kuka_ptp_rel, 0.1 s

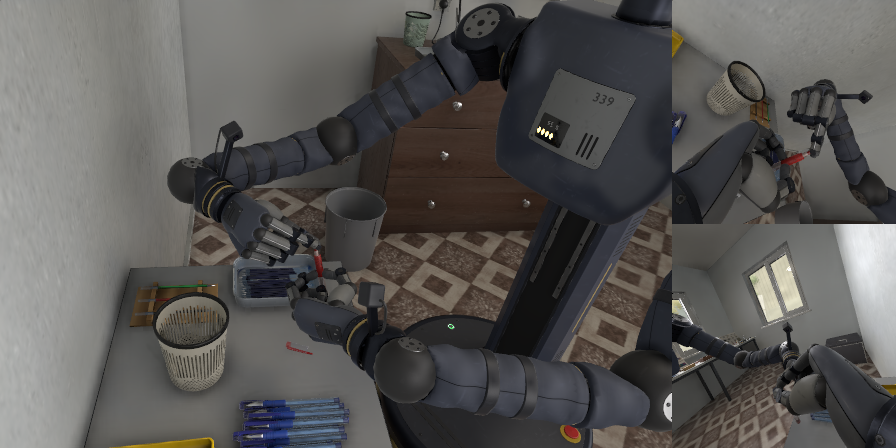R joints 43 25 -27 60 -59 100 153, 499 -127 834, -73 57 -38, 46 82 34, 0, tips 15 39 124, 16 54 126, 6 44 68, -10 40 61, -21 40 55. L joints 34 12 -43 77 101 -56 30, 489 -112 784, -59 -81 -5, -77 54 33, 0, tips 18 -35 106, 19 -55 108, 6 -44 64, -10 -42 58, -21 -41 52. Torso joints 562. Camera 827 316 1263, -52 -63 -58, -81 58 10

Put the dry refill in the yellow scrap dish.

R: PTP_REL {A1 0.54, A2 1.05, A3 -0.65, A4 0.87, A5 1.35, A6 -0.27, A7 0.82}
R: SET_middle({middle_x 0.0, middle_y 0.0, middle_z -1.0})
L: PTP_REL {A1 -0.04, A2 -0.04, A3 0.01, A4 -0.12, A5 0.03, A6 -0.01, A7 -0.14}
L: GRIP(0.4)
